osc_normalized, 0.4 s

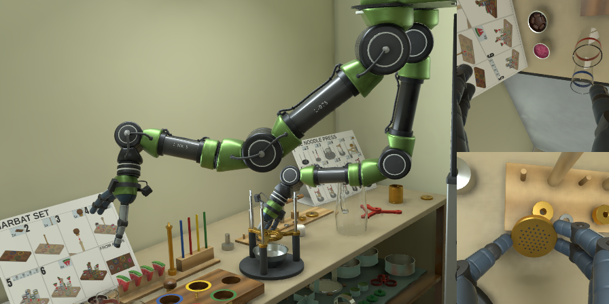R 578 -153 48, 43 -24 -87, -19 -97 18, 44, tips 0 -31 145, 12 31 147, -12 30 147. L 728 506 275, 47 14 -87, -80 49 -35, 126, tips 0 75 145, 12 -74 147, -12 -74 147. Base. Camera -222 1636 744, 45 -87 -20, -89 -45 -5

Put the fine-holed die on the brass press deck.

[-0.216, 0.369, 0.512, 0.060, 0.276, 0.307, 0.53, 0.000, 0.000, 0.000, 0.000, 0.000, 0.000, 0.000, 0.000, 0.000, 0.000, 0.000, 0.000, 0.000, 0.000, 0.000, -1.00, 0.000, 0.000, 0.000, 0.000, 0.000, 0.000, 0.000, 0.000, 0.000, 0.000, 0.000, 0.000]
